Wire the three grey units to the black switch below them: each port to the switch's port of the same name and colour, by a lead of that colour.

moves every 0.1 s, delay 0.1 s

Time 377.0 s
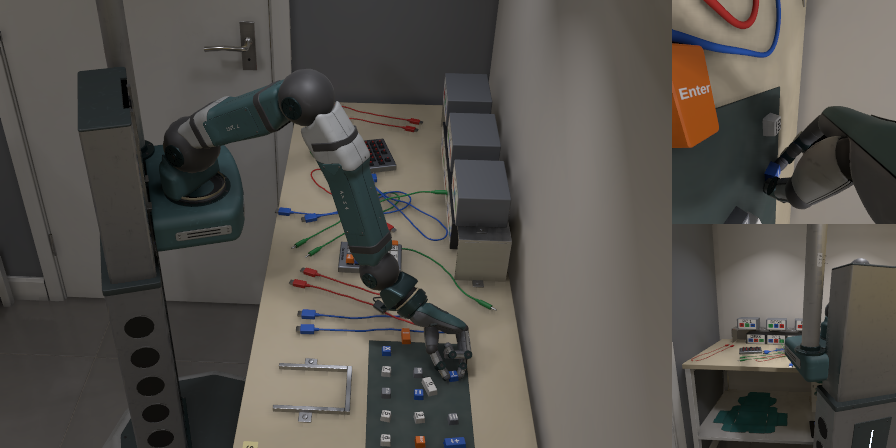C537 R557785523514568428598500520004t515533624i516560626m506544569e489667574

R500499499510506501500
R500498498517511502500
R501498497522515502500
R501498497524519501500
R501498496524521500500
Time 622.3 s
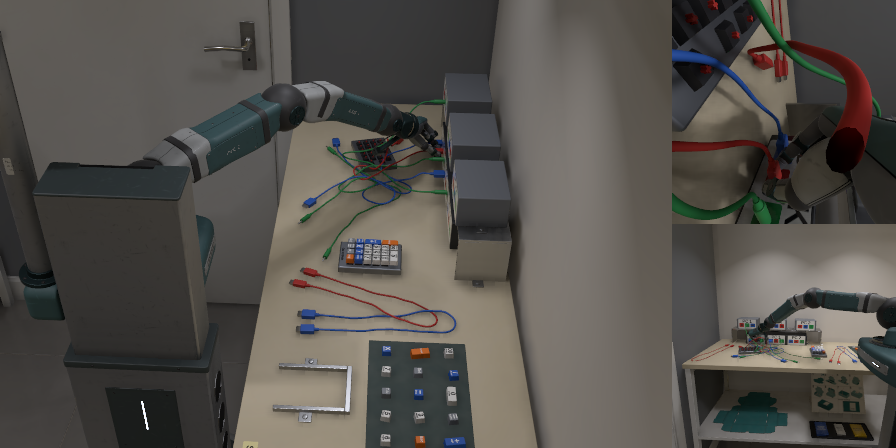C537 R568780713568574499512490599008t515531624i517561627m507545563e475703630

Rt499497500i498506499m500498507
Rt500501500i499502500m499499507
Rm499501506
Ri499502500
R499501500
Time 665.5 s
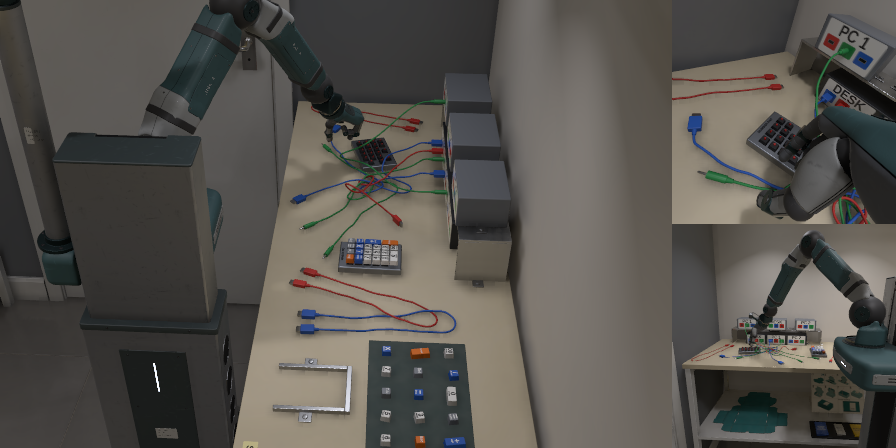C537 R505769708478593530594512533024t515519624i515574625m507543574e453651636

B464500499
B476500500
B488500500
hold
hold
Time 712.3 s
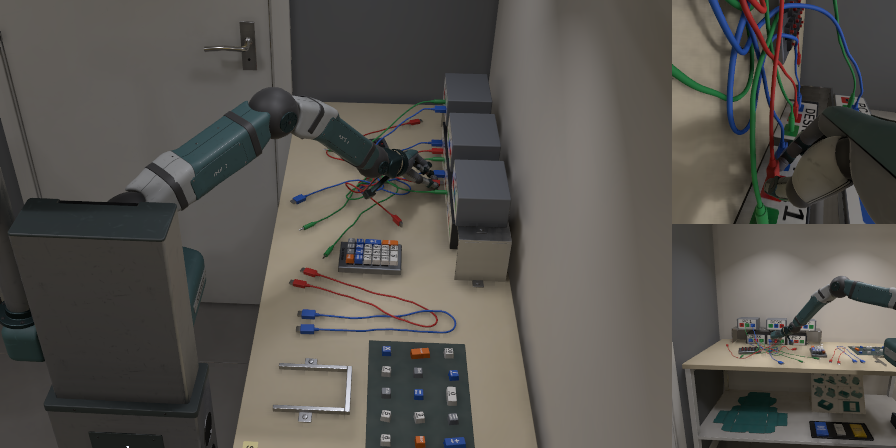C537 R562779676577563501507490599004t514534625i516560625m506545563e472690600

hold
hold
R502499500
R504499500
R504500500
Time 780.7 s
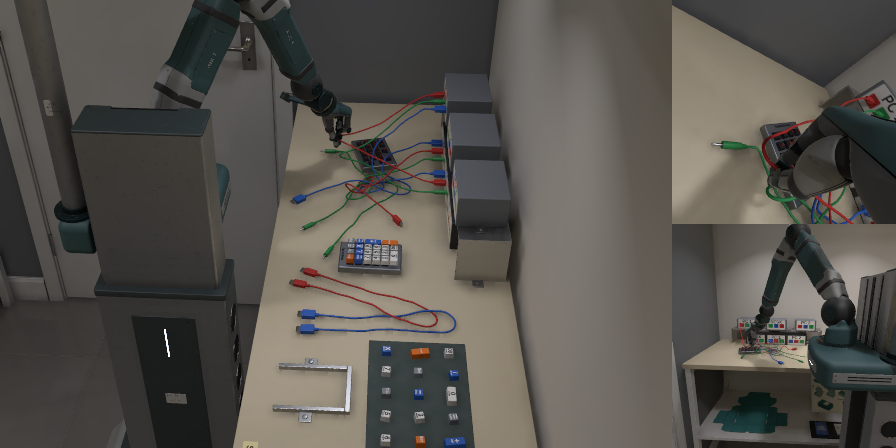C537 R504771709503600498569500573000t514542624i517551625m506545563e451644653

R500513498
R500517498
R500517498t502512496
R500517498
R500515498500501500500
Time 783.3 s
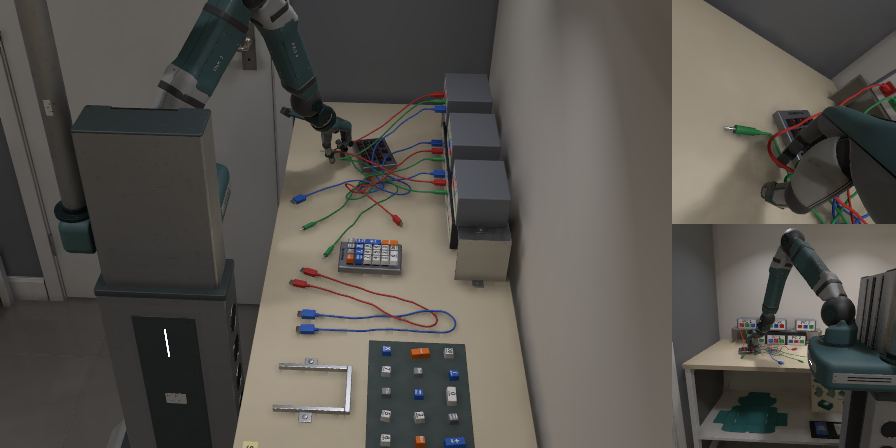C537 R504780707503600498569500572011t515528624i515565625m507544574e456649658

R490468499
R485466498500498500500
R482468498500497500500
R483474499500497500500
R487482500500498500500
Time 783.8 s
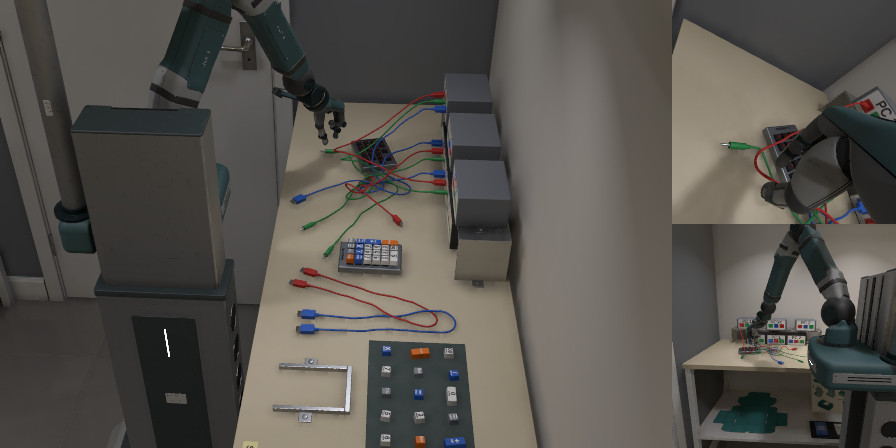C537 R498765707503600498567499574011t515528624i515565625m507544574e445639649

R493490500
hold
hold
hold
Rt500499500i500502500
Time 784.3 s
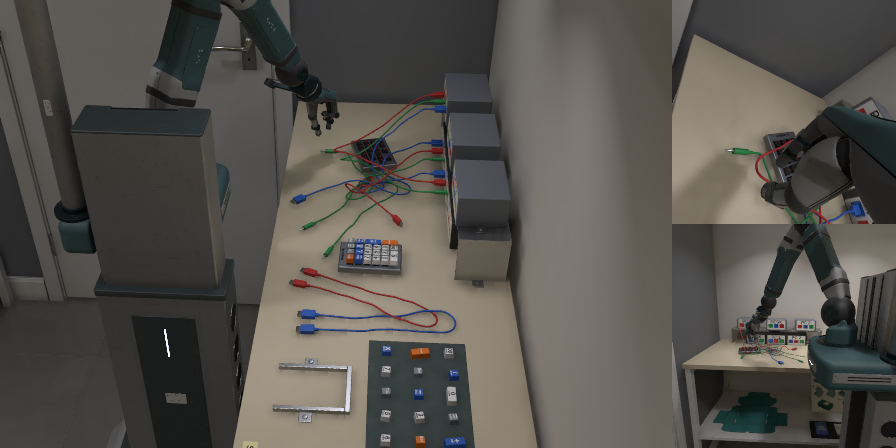C537 R495760707503600499566499575011t515528624i515565625m507544574e441636645

Rt500490502i499512502
Rt500476502i499526502
Rt500466500i500533499
Rt500469497i501528496
hold
hold
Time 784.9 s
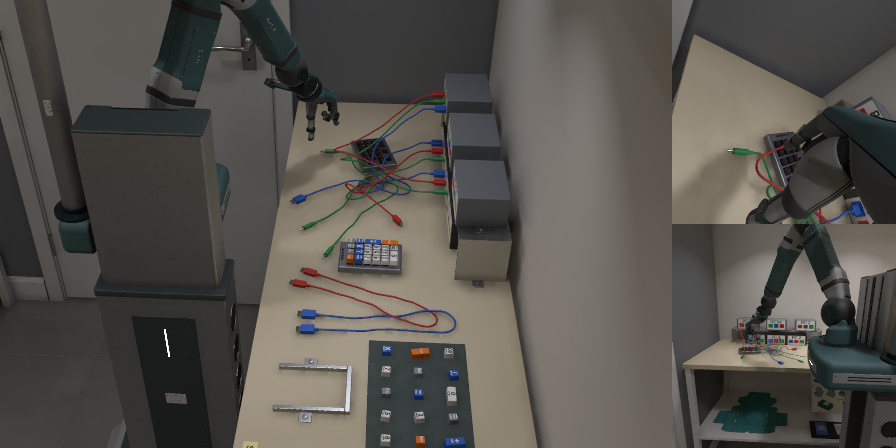C537 R495760707503600499566499575065t515493624i515602625m507544574e441636645

hold
hold
R500500501500504504500t500515501i500489502
R501501501500509509500t500516501
R501501503501516514500t500514498i500487501
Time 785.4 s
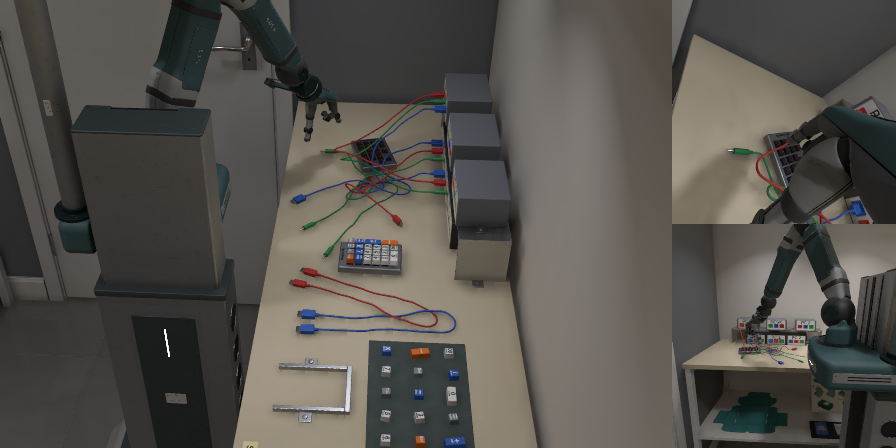C537 R494760707500600498568501573061t515495624i515599625m507544574e441637645

R501501504501521517500t500509493i500489493
R501501504501526520500t501512485i500489489
R501502504499530521500t501510485i501489483
R501502504498533522500t501511489i501490488
R500502505497534521500t501511495i501490493
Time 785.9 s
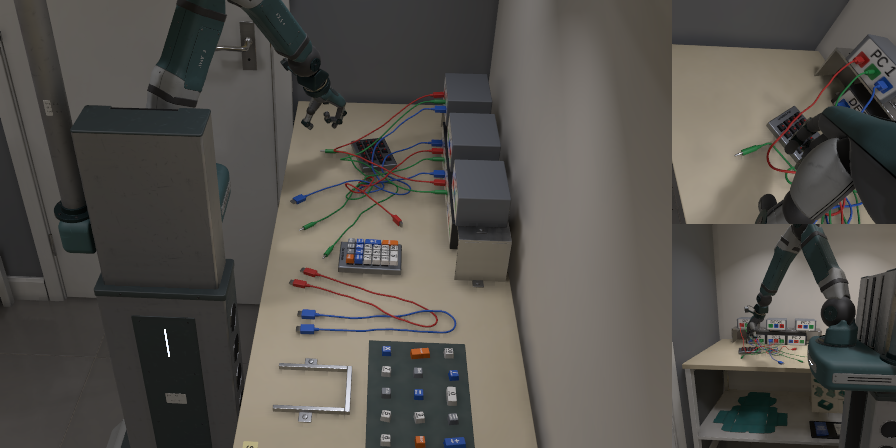C537 R494760709471596505587524543033t516514612i516581614m507544574e444638648

R500501505496534519500t501509498i501490498
R500501505494534517500t500503499i500495499
R501501505492534516500i501495500
R500502506491535515500
R500502506489535513500t500501500
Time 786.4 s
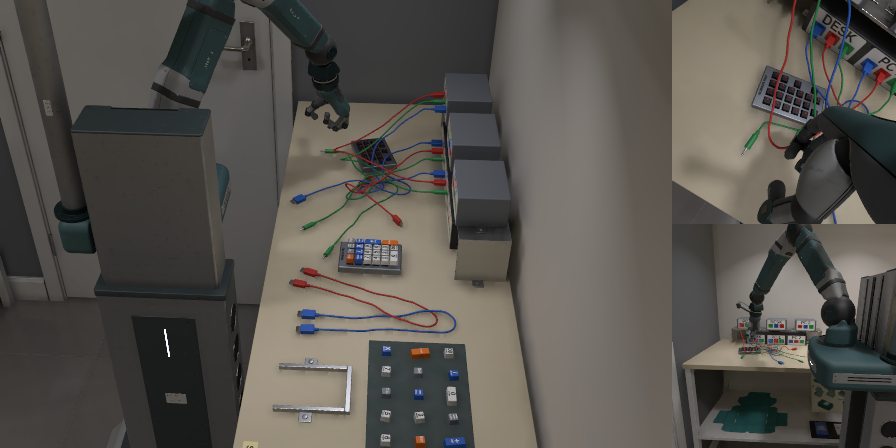C537 R493760712449583523583554486018t517524606i517569607m507544574e449643653

R500502506487535512500t501504500i500499500
R500501507486535510500t501502500
R500502507484535508500t500503499i500495498m500500499
R500503507482534506500t500502500i500499500m499500500
R501504508481533505500t500504499i501496499m500500499
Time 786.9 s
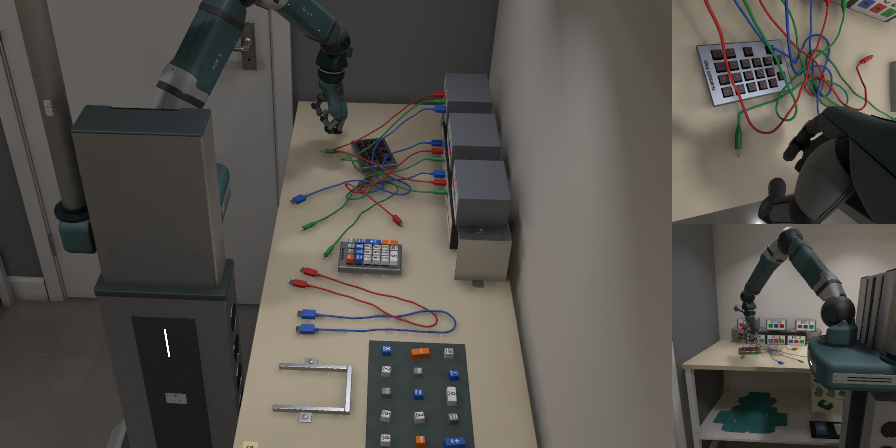C537 R493761716454581536539555426012t517527606i518564607m507544574e455652663

R501505508479533502500t500500501i499502501m500500501
R502506508478532500500
R504510509477531499500i499503501
R506515511476530497500i500501500
R508522512476527496500
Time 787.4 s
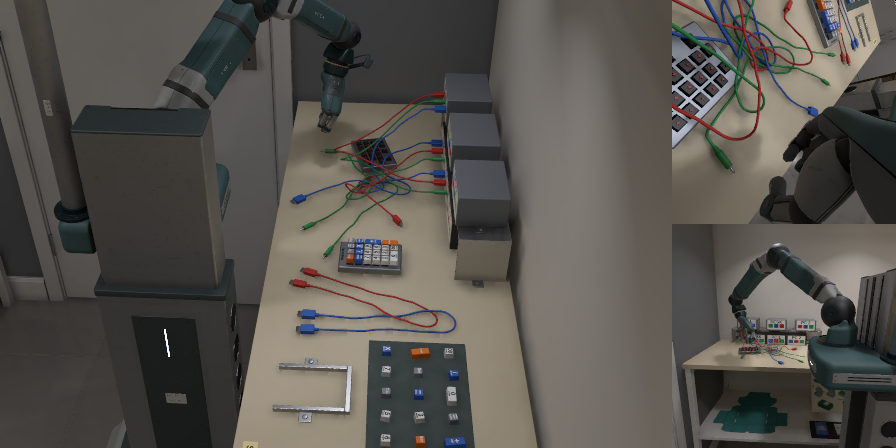C537 R495765720471592525487522403012t517527607i517566608m506544574e462669676

R509527510480522496500
R506529506487514497500
R503525503494506498500
R501515501
hold
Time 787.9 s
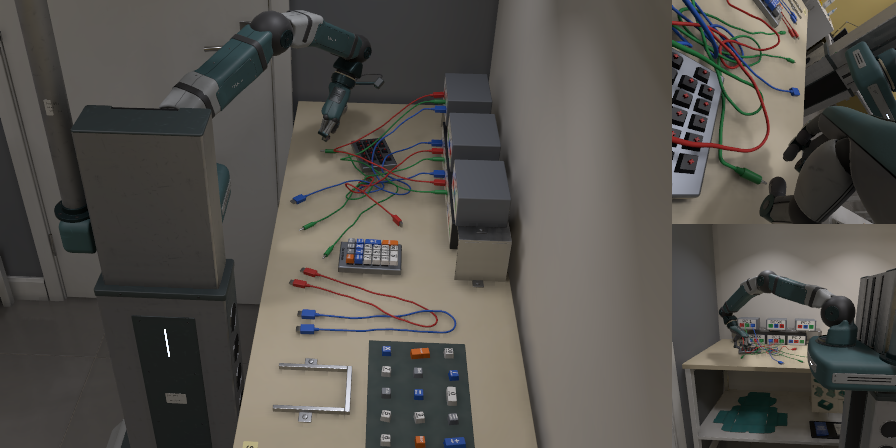C537 R498777723480598507462499408013t517527607i517566608m506544574e466687684

hold
hold
hold
hold
R500509499500499501500
R500518499
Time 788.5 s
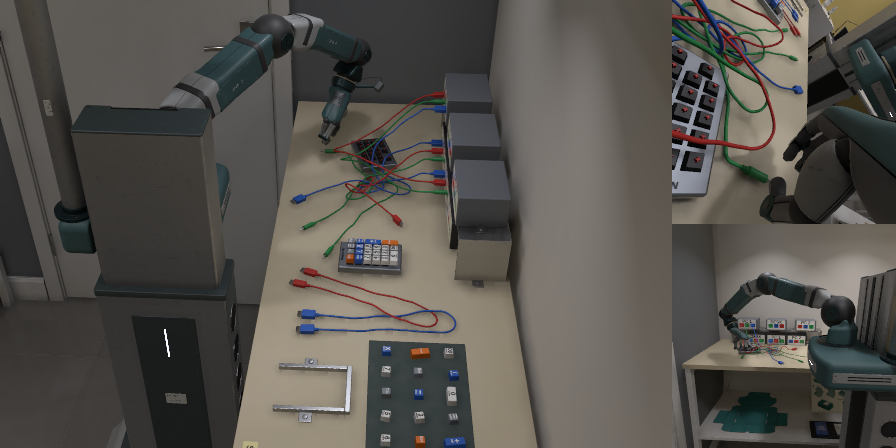C537 R498779723480598507462499408013t517527607i517566608m506544574e467688684

R500521499501499501500
R500518500
R500515500
R500513500
R500508500
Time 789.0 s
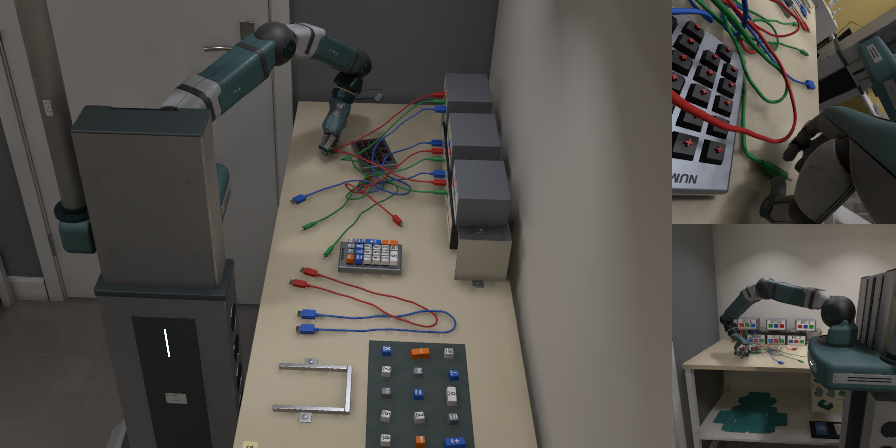C537 R498787723479597508463499407013t517527607i517566608m506544574e468694685

R500503500500500500500
hold
hold
Rt500505500i500496501
hold
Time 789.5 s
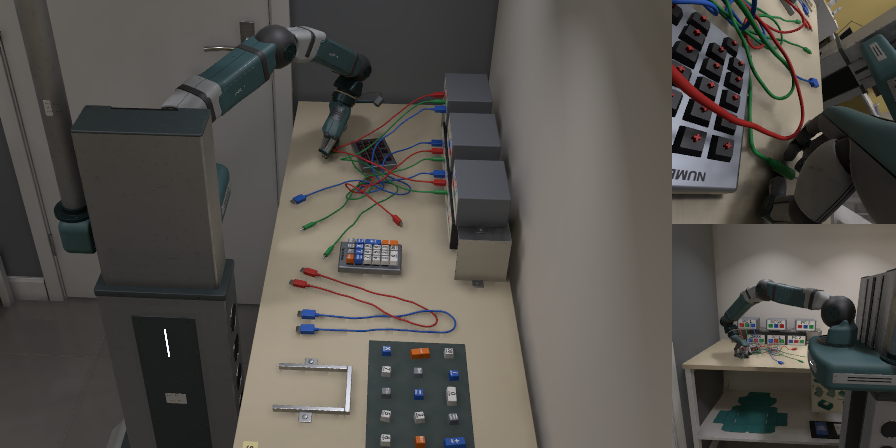C537 R498789723479597508463499407012t517528607i518566607m506544574e468695685

Ri500496501
Ri501495501
Rt500501500
Rt500502500i500495501
Rt500503500i500495500
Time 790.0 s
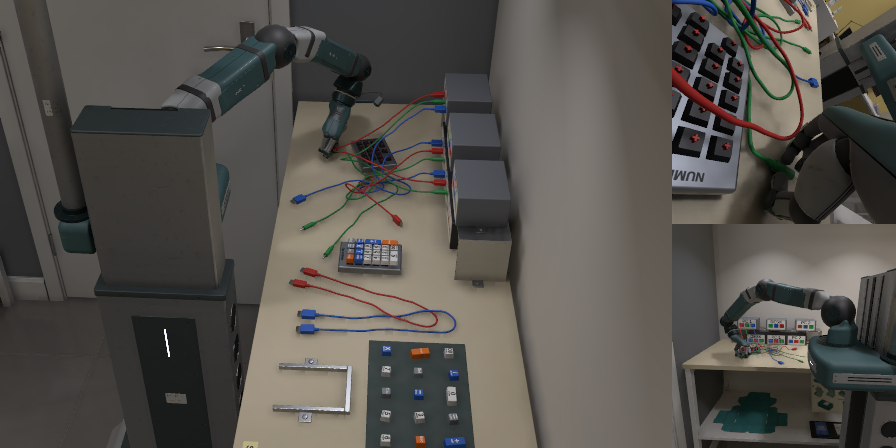C537 R498789723479597508463499407004t517533607i519559608m506544574e468695685

Ri500495500
R500502500t501500499i500499499
Rt501503498i501496498m500500498
Rt501507496i501494496m500500497
Ri501493497m500500497
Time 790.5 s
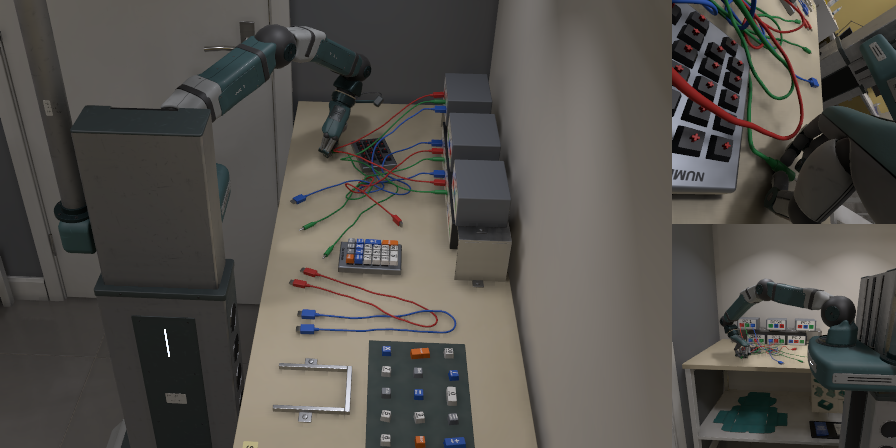C537 R498789723479597508463499407001t517535606i519557607m506544573e468695685

R500501499t501508497i501492497m500500497
R495497497500499500500m500500497
R489494493m500500497
R481493487500498500500t501506498m500500497
R476495483500498500500t500503499i501496497m500500497
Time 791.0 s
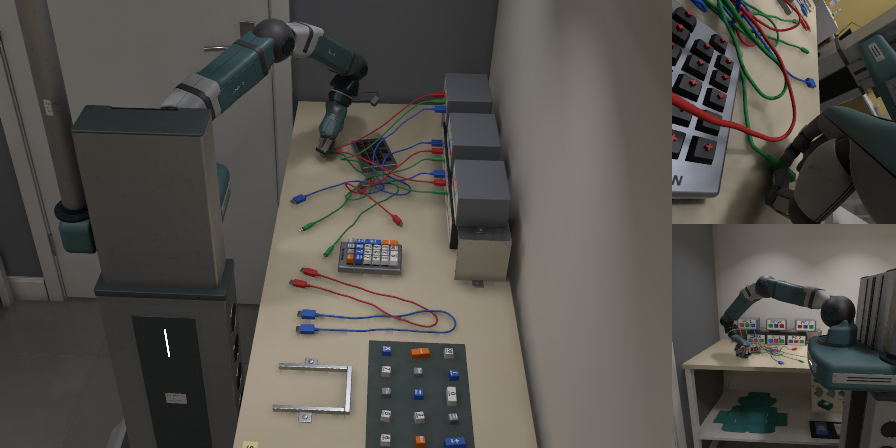C537 R493788720479597507465499406000t518536606i519556608m507544568e466688685

R475498482500497500500t500502499i501497498m500500497
R477500484i501496497m500500497
R482502487500498500500t500504498i501495497m500500497
R487503491m500501498
R491505493499499501500t500503499i500497498
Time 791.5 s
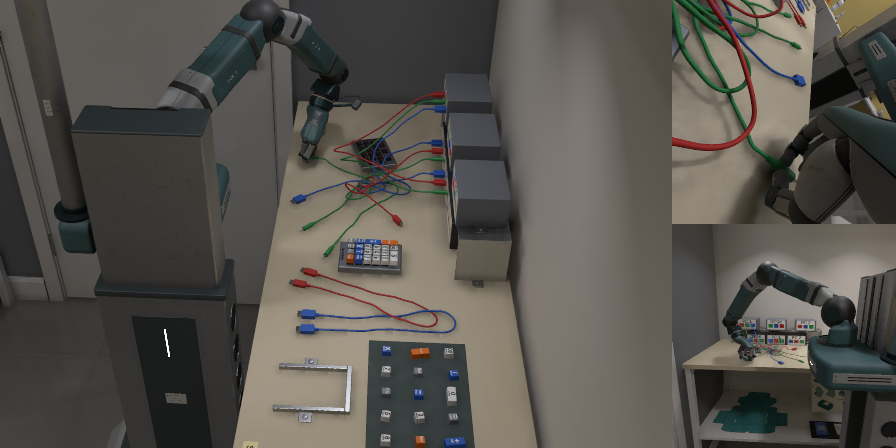C537 R483788713479597507468500405000t517535606i519556608m507544564e462678683

R493506495499499501500
R496504497
hold
Ri501496498
Rt501505498i501495497
Ri501494497
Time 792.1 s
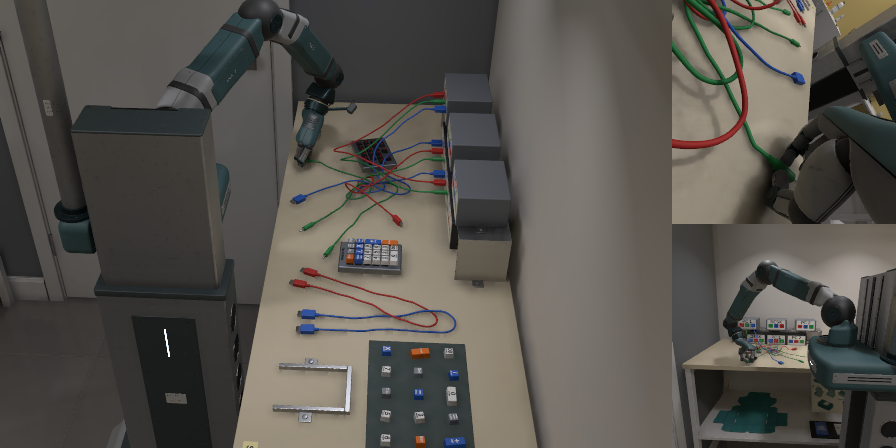C537 R481789712478597506469499405001t517535606i519556607m507545563e461677683

R500501499501497503500
R500501499502494506500i501495498m500500499
R501501500502490510500t500504499
R501501500502488513500t500503499i501496498
R501501500503485517500
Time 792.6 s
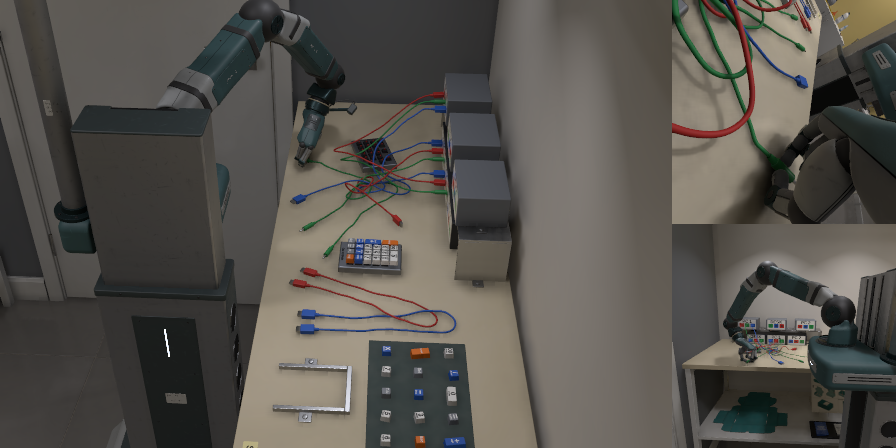C537 R481789711470595506477499403001t518535606i519556607m507545563e461679683

R501502500503484521500
R502502500502484523500
R501502500501485524500i500497498m500500501
R501502500500488523500
R501502500499491520500t500502500
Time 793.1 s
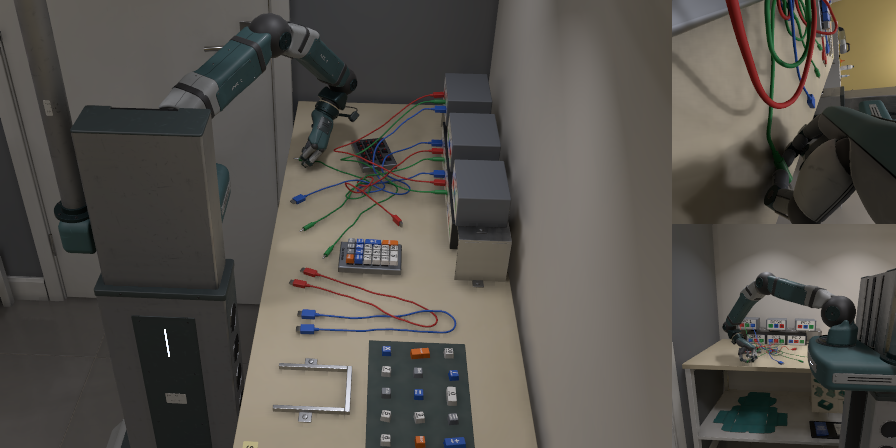C537 R480788711439579497504499400001t518535606i519556607m507545562e466690685

R501502500499493516500
R500502500499495512500
Rm500500501
hold
R500501499500500501500
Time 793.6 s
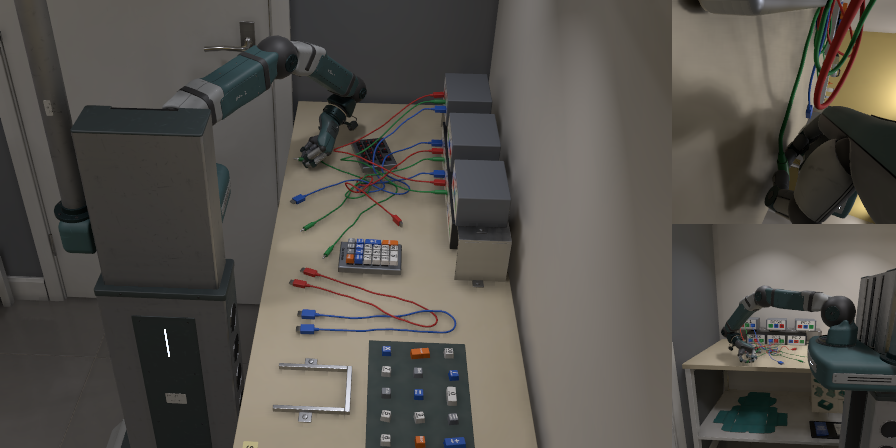C537 R479788711422562488515500401001t517535606i519557607m507545563e468702687

hold
hold
Rt501504499i501495498m500500501
Rt501508496i502491495
R500496498t502513493i503487492
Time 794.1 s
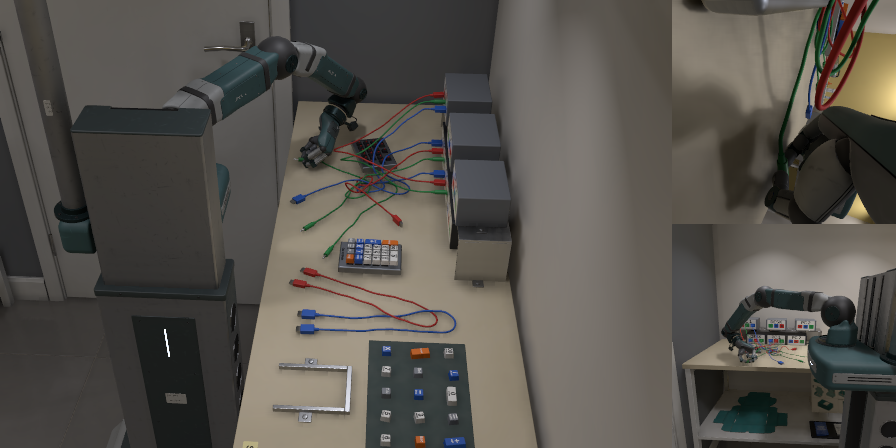C537 R479788711422561488515500401001t517534606i519556607m507545564e468703687

R499491495500501500500m500500499
R500487494t501512494i502488493m500500498
R499487494t501508497i502492496
R500491497t500506498i501494497
hold
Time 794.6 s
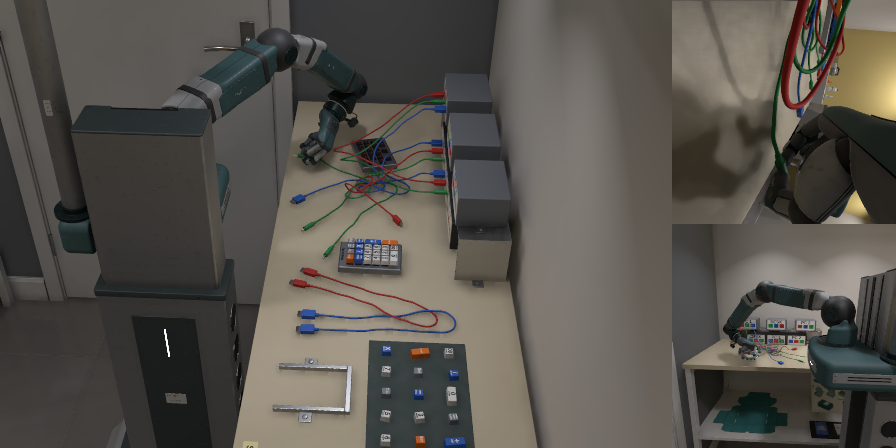C537 R479783708422561489514500401001t517535606i520556607m507545563e469697685

R500500500
Rt501506497
R500499499501500500500
R501496494505498502500
R502491489511496505500
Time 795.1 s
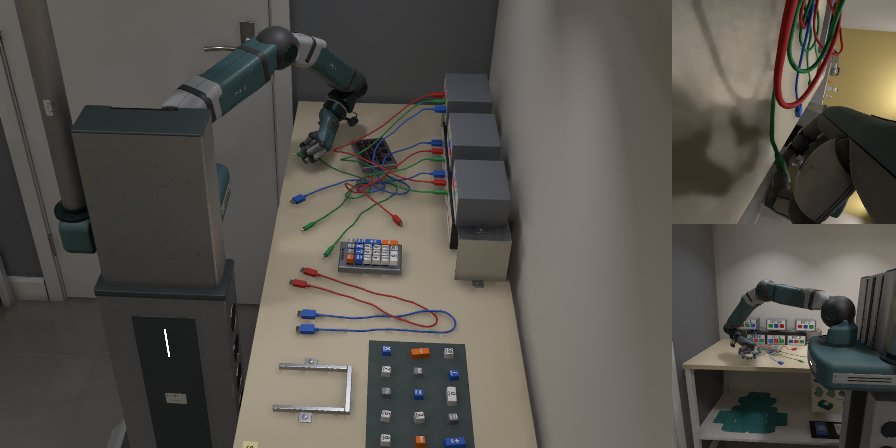C537 R479782708421561489514501401001t517534606i519556607m507545563e468696685

R503486482519494507500
R504482478524491508500
R505481477528488508500t501507497i501493496
R506482479529485507500t501508496i501492495
R507484483528483506500t501510495i502491494
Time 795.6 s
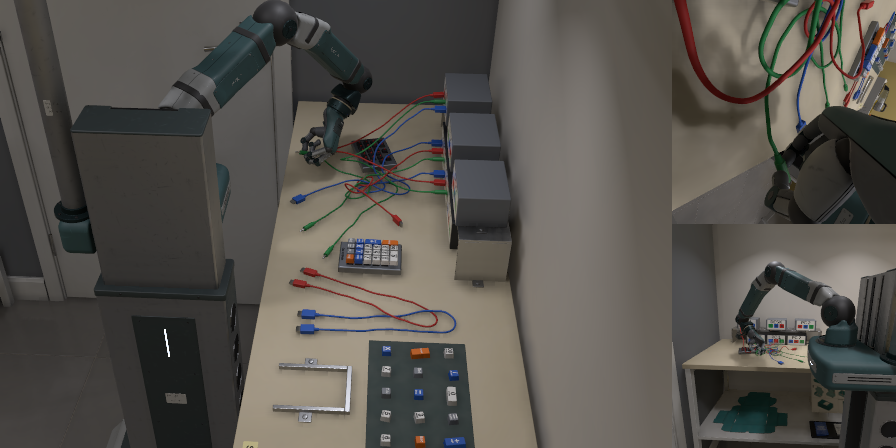C537 R481774698415552499526540412001t517534606i519556607m507545563e469677675

R508486485527481505500t501511494i502489493
R509487487526479503500t502513494i503488493
R509487487526478501500t502514493i502487492
R509487487524477500500t502513494
R510487487523475498500i503487491
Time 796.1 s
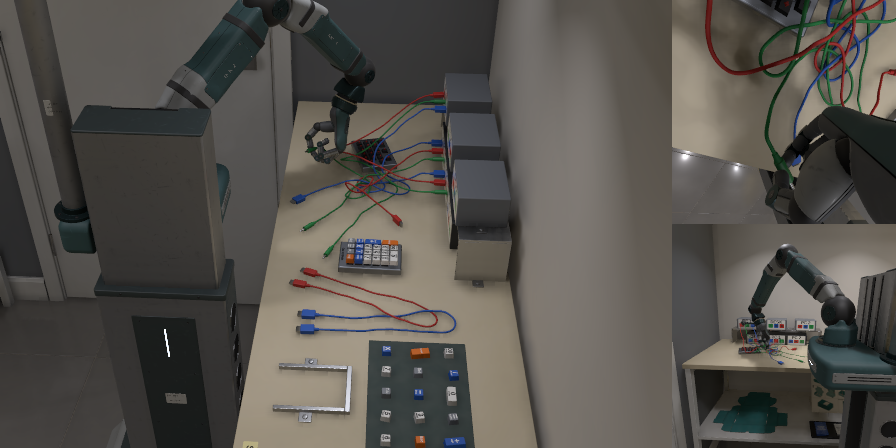C537 R486767689414550490549577459000t517535606i519555608m507545563e466657661

R511488489521474497500
R513488490520473496500
R515489492518473495500
R517489492517472493500
R518490493515471492500
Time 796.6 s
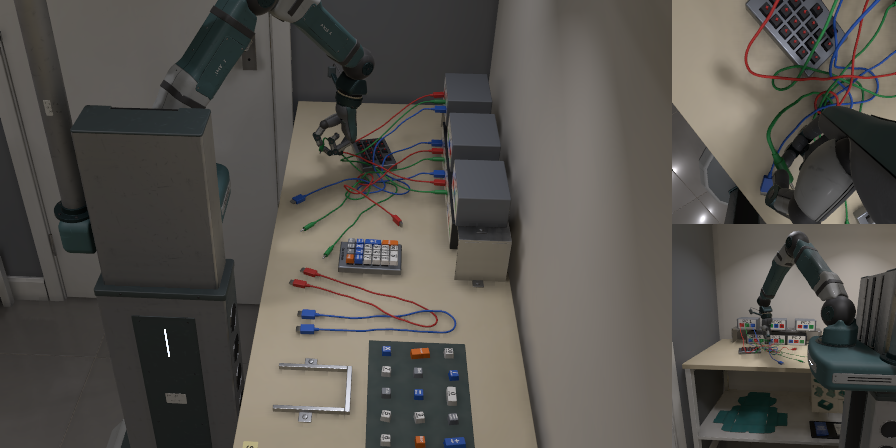C537 R494761683428563471562577514000t517536606i519555608m507545563e460648651

R519491495514470491500
R520491496512470490500
R521491496511470488500t502511494i503488492
R520491495509470487500t502513493i503487491
R520491495507470487500t502511494i503488492
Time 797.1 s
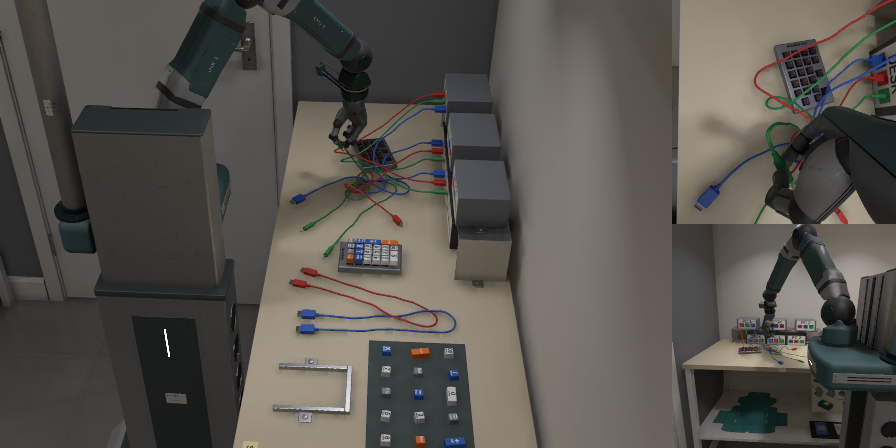C537 R505758680458580457556560557000t518535606i519555608m507545563e456643646

R521491496505470486500t501510495i502489493
R522492497504470485500t501506498i502493496m500501499
R526492499503470484500t500504498i501494496
R532492502501471483500
R540494508500474484500t501505498
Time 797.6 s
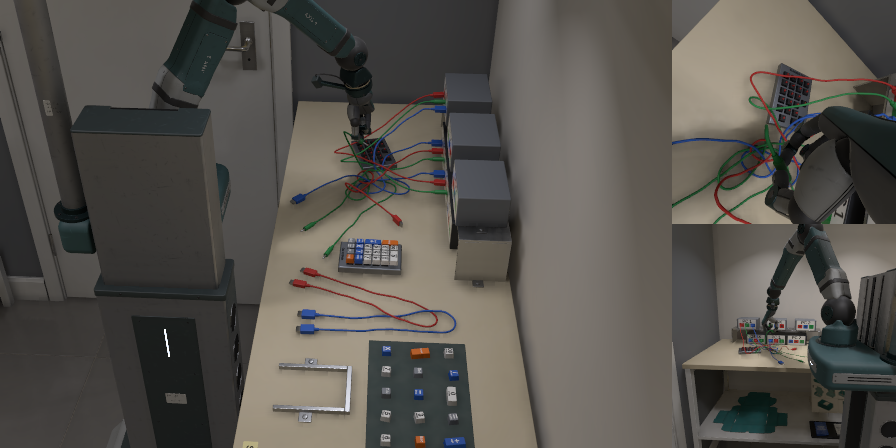C537 R518754679505588453531543585001t517535606i520555608m507546562e452640642

R546497512499477485500t501507497i500493495
R549498514498479485500t501509496i501491494m500499501
R549498514497480486500t502510496i502490494
R548501512497485488500t502511495i503489493
R546506508498491491500t502512494i501488491
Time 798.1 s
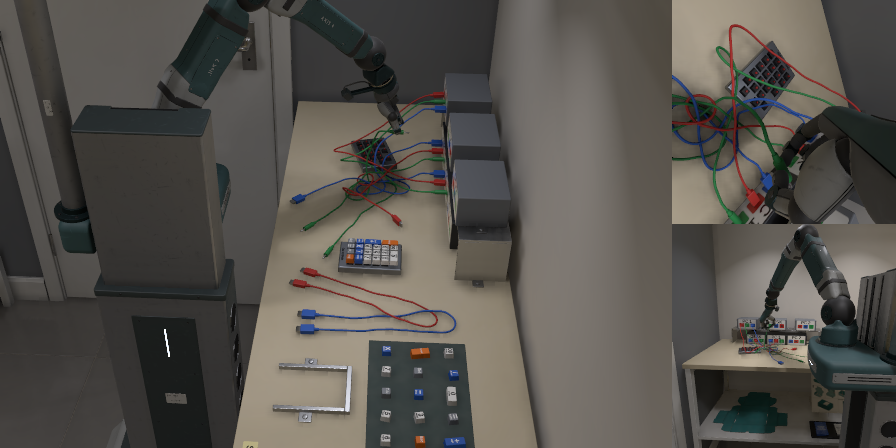C537 R546752686546579460506542591000t518535606i521555608m507545563e461646645

R538509503499496495500t502513494i500487491
R528508500500500498500
R514505500500501499500
Rt501511495i502488492
R500500499t501506497i501492495m500501499
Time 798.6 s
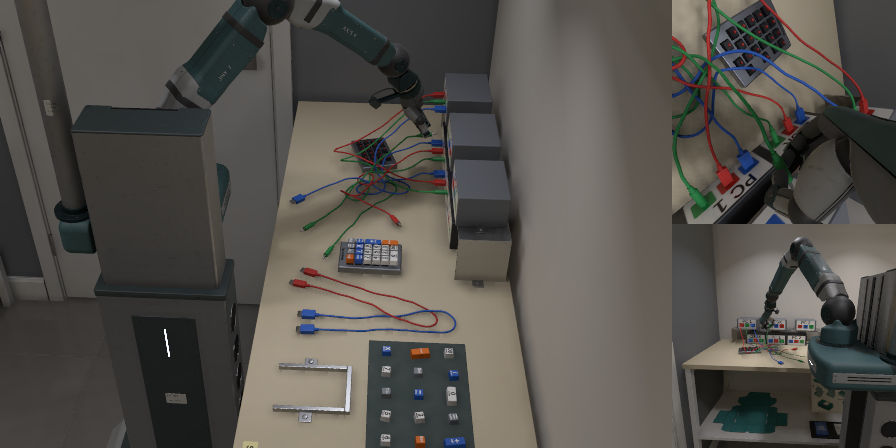C537 R559755687550577461505543590000t518535606i519555608m507545563e469652647

Rt501505498i501494496
Rt500505498
hold
hold
hold
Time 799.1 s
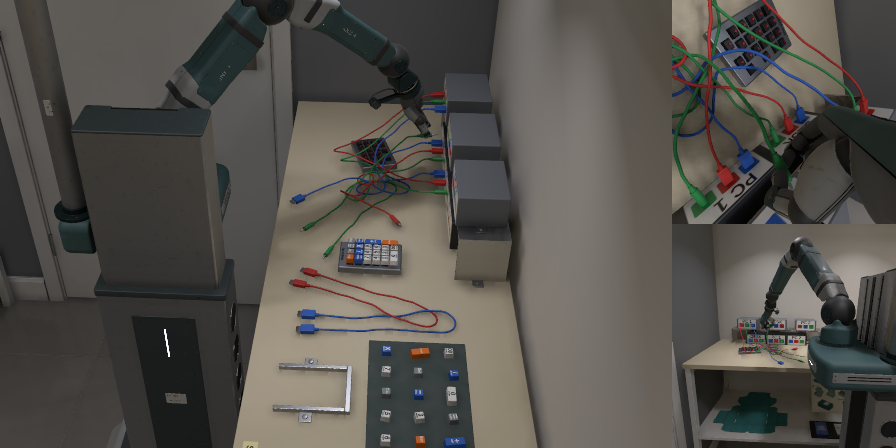C537 R559755686551577461505543590001t518535606i519556608m507546562e469652647

R505500500498500504500
R509500500496500508500
R512500500495500508500
R511500500497500506500
hold
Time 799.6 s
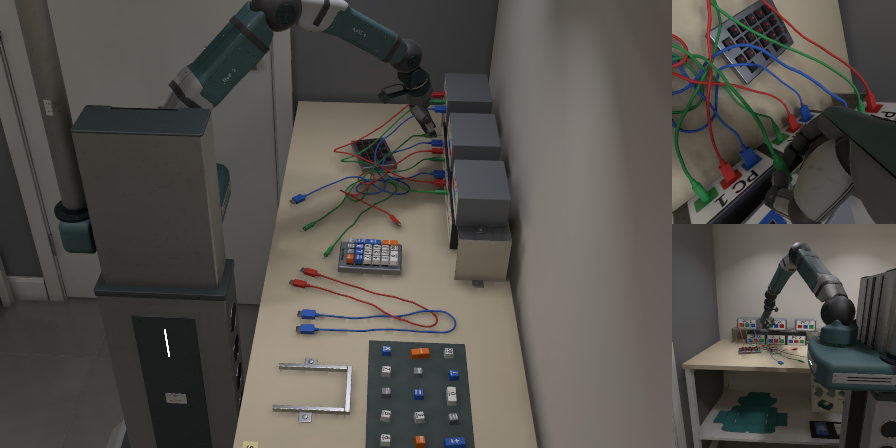C537 R563755686543579456501548588001t518535606i519556608m507546562e473657649

R502499500t501505498
R500500500500500500500
hold
hold
R502500499
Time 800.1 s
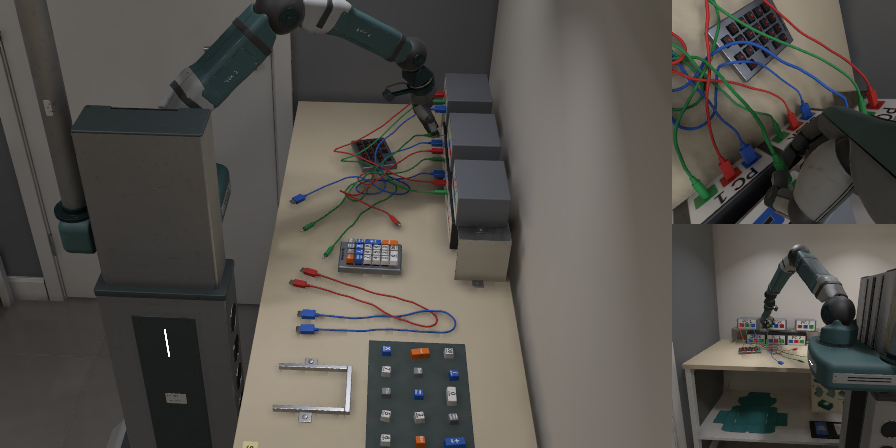C537 R563755686542579456501548588001t518535606i519556608m507546562e474658649

R503500499500499499500
R504500499
R504500500
R504500500
R504500500
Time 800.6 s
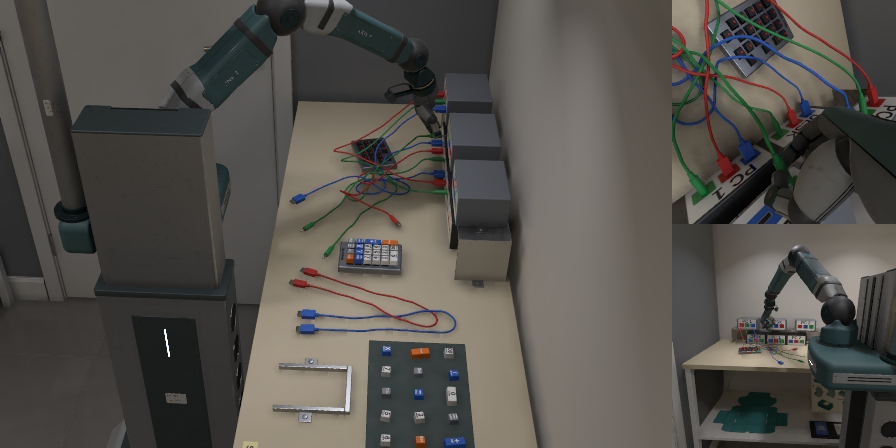C537 R565755686544579456501548587001t518535606i519556608m507546562e475659649

R504500500
R503500500
hold
Rt500507497i501492495m500499501
Rt500508497i501491494
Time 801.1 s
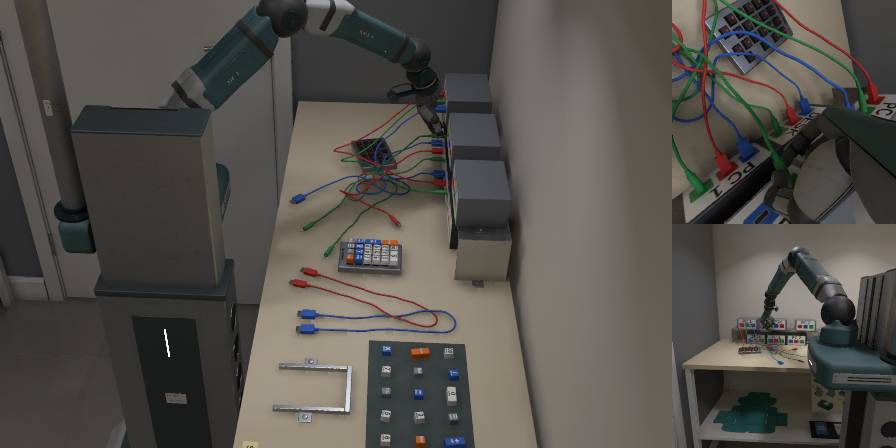C537 R566755686544579456501549587001t518535606i519556607m507545562e475660649

Rt501510496i502490493
R502499500500501500500t501511495i503489492
Rt501512494i503487491
Rt501513494
R501499499500500500500
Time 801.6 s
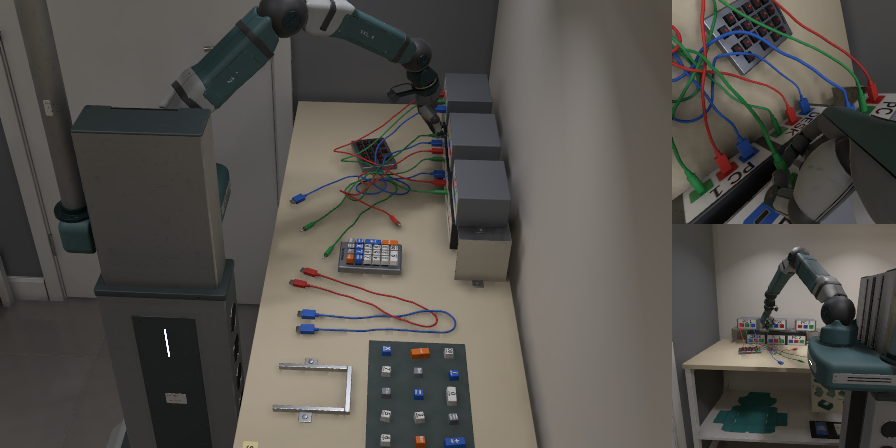C537 R566755686543579456501549587000t518535606i519556607m507545563e476660649

hold
Rt502519489i504481486
Rt503520488i505480484
R502499500t503521488i505479484
R504498500
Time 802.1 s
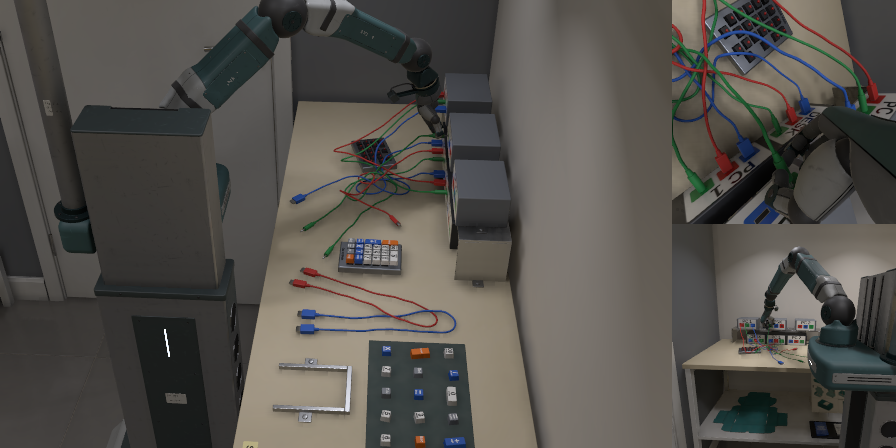C537 R566755686543579456501549587000t518536606i519556608m507545563e476660649

R506497499
R507497498i505479483
R508497498
R508497498501501499500
R509497498501502499500
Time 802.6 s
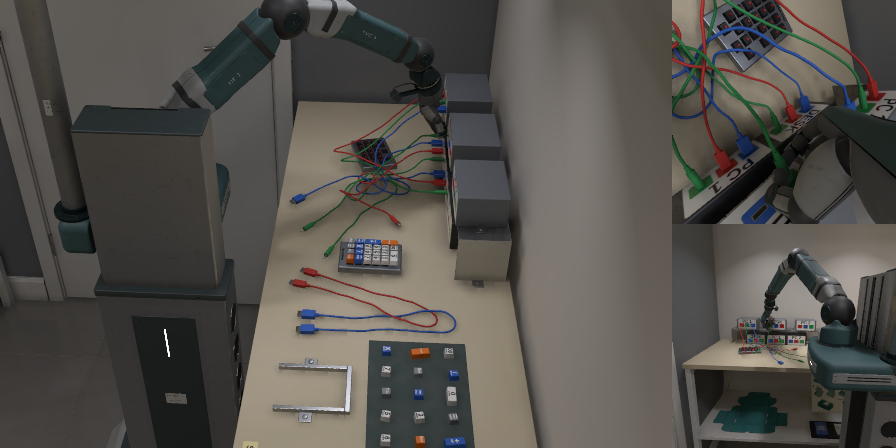C537 R567755686543579455500549587000t519537606i519556608m507545563e476661649

R510497498
R510496498
R512496498t501520487i504479485
R513496498
R513496497
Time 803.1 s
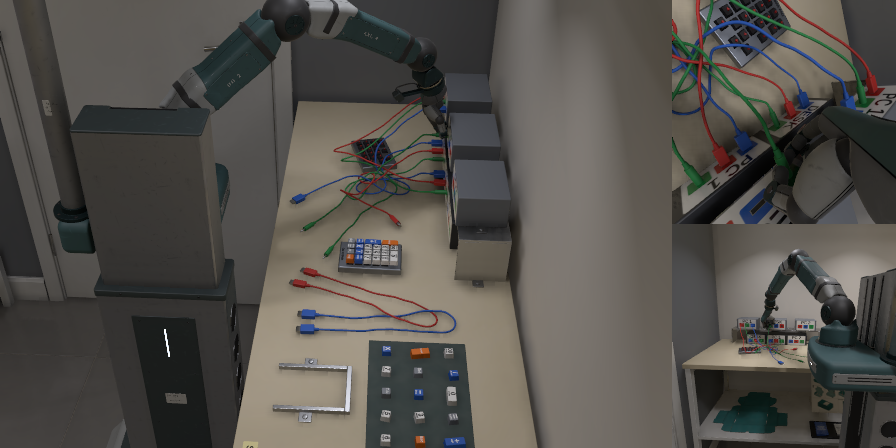C537 R569755685542579455501549587000t520538605i519556608m506545563e478662649

R511496497501502499500
hold
R511496498501502500500
hold
hold
hold
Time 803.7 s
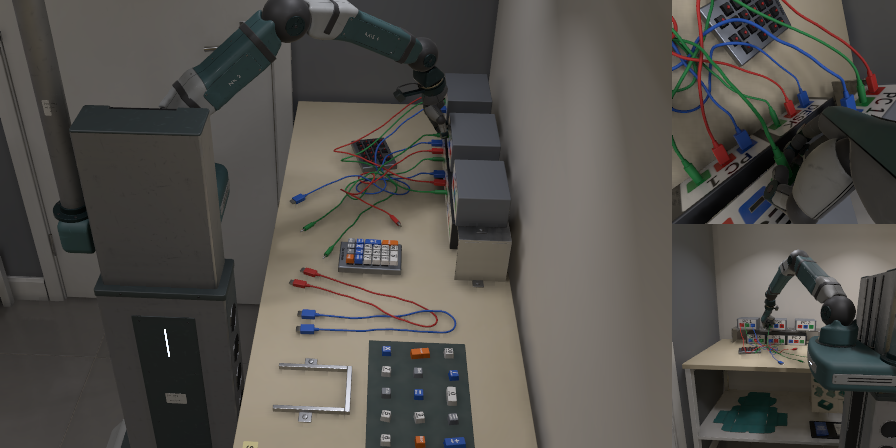C537 R570755685543578455501549587000t520538605i519557608m506545563e478663649

R508497499
R504498500501501500500
R501499501
R499500501501501500500
R499500501
R499500501
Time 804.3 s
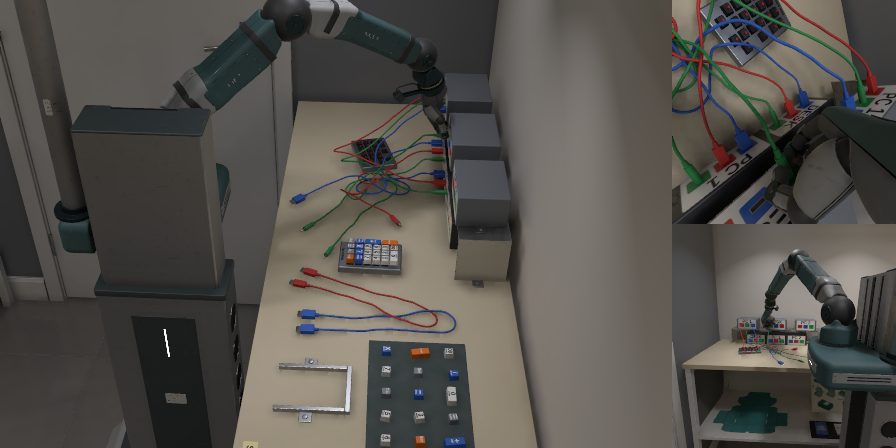C537 R569755685543579455501549587000t519538605i519557608m506545563e477662649

hold
R499500501500500500500t501518488i504480485
Rt501513493i503485491m500500499
Rt500505498i501494498m500500499
Rt500499500i500501500m500500501
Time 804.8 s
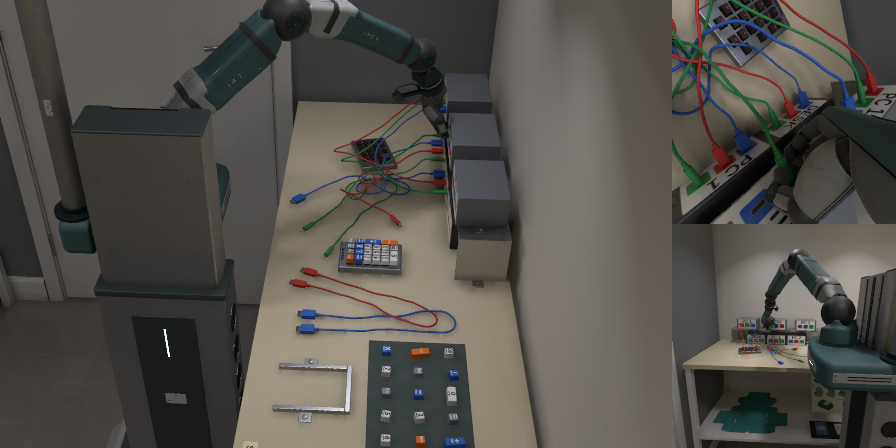C537 R569755685543579456502548587000t519537605i518556608m507545563e477661649

R500500500t500497500i500503499m500500501
R501500499t500496501i500505499
Rt499491500i499509499m500499505
Rt498491500m500500506
Rt499496500i499504499m500500506
